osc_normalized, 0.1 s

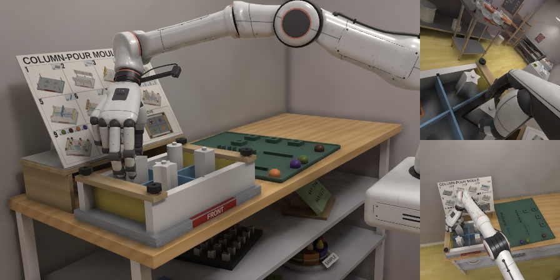R 678 346 118, 3 -2 -100, -48 87 -3, 55, tips 22 26 177, 34 103 178, 9 103 178, -14 58 86, -31 56 78. Base. Camera -125 1073 426, 60 -77 -23, -79 -61 -4

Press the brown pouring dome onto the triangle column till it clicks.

[0.000, 0.000, 0.000, 0.000, 0.000, 0.000, 0.26, 0.000, 0.000, 0.000, 0.000, 0.000, 0.000, 0.000, 0.000, 0.000, 0.000, 0.006, 0.014, 0.000, 0.000, 0.000, 0.000, 0.000, 0.000]
